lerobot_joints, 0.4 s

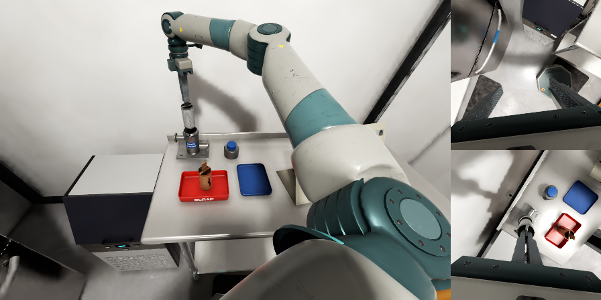R joints 105 34 -104 55 -75 93 -60, 749 -333 1245, 0 0 -100, -98 18 0, 5. L joints -10 118 24 140 -66 77 -125, 351 396 1255, 5 1 -100, -3 -100 -2, 128. Torso joints 859. Base. Head -40 44. Camera 103 -12 1594, 56 -48 -68, -64 -77 2
{"right_j1.pos": 104.8, "right_j2.pos": 34.2, "right_j3.pos": -103.7, "right_j4.pos": 54.8, "right_j5.pos": -75.3, "right_j6.pos": 92.5, "right_j7.pos": -60.1, "right_grip.pos": 4, "left_j1.pos": -10.2, "left_j2.pos": 118.3, "left_j3.pos": 24.3, "left_j4.pos": 140.3, "left_j5.pos": -66.1, "left_j6.pos": 76.9, "left_j7.pos": -125.1, "left_grip.pos": 100, "t1.pos": 859.3, "forward.pos": 0.0, "left.pos": 0.0, "turn_left.pos": 0.0, "pan.pos": -39.6, "tilt.pos": 43.8}

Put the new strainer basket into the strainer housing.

{"right_j1.pos": 102.3, "right_j2.pos": 35.0, "right_j3.pos": -103.9, "right_j4.pos": 56.7, "right_j5.pos": -76.2, "right_j6.pos": 89.7, "right_j7.pos": -59.1, "right_grip.pos": 0, "left_j1.pos": -10.1, "left_j2.pos": 118.3, "left_j3.pos": 24.3, "left_j4.pos": 140.2, "left_j5.pos": -66.1, "left_j6.pos": 77.0, "left_j7.pos": -125.1, "left_grip.pos": 100, "t1.pos": 859.3, "forward.pos": 0.0, "left.pos": 0.0, "turn_left.pos": 0.0, "pan.pos": -39.5, "tilt.pos": 43.8}
